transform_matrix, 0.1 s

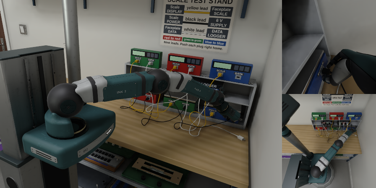R 566 683 60, -16 73 -67, 96 -4 -27, 14, tips 13 28 124, 15 68 125, 7 45 65. Base. Camera 535 -459 584, -38 85 -37, 90 43 5
matrix: 0.219 0.963 -0.160 0.566 0.688 -0.036 0.725 0.683 0.692 -0.268 -0.670 0.060; gripper: 0.014; thumb: 0.013 0.028 0.124; index: 0.015 0.068 0.125; middle: 0.007 0.045 0.065
base: 0.000 0.000 0.000

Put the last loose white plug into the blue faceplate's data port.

matrix: 0.225 0.962 -0.154 0.570 0.686 -0.044 0.726 0.667 0.692 -0.268 -0.670 0.068; gripper: 0.017; thumb: 0.014 0.025 0.124; index: 0.015 0.069 0.125; middle: 0.006 0.044 0.073
